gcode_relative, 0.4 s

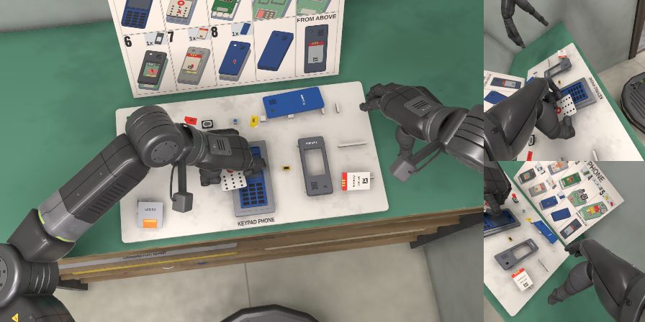R 507 -232 129, 0 0 -100, 94 34 0, 96, tips 15 -12 123, 21 106 124, 4 106 125, -13 107 122, -28 104 102. L 486 35 41, -11 0 -99, -11 99 1, 25, tips 17 -19 106, 16 -75 107, 6 -44 68, -10 -41 61, -21 -40 55. Base. Camera 250 44 892, 30 -3 -95, -13 -99 -1

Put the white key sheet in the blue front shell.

T1 G91 G1 X0.1 Y-0.3 Z-0.1
T2 G91 G1 X-24.5 Y-29.7 Z-6.5 A-0.6 B-2.5 C-5.0 S22.5
